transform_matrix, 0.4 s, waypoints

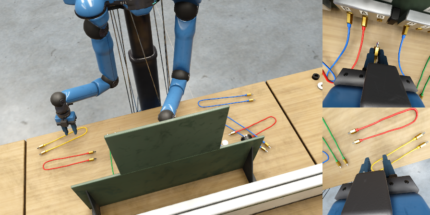R 298 -490 132, 25 -4 -97, -17 -99 0, 37. L 549 5 103, 36 1 -93, 1 -100 -1, 15. Base. Camera 1206 -140 1473, -56 10 -82, 24 97 -6
right matrix: 0.952 -0.172 0.254 0.298 -0.167 -0.985 -0.043 -0.490 0.257 -0.002 -0.966 0.132; gripper: 0.037
left matrix: 0.932 0.008 0.362 0.549 0.005 -1.000 0.011 0.005 0.362 -0.008 -0.932 0.103; gripper: 0.015
base: 0.000 0.000 0.000

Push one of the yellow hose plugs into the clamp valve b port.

right matrix: 0.952 -0.172 0.254 0.298 -0.167 -0.985 -0.042 -0.490 0.257 -0.002 -0.966 0.132
left matrix: 0.931 0.003 0.366 0.588 0.001 -1.000 0.005 0.006 0.366 -0.004 -0.931 0.072; gripper: 0.000
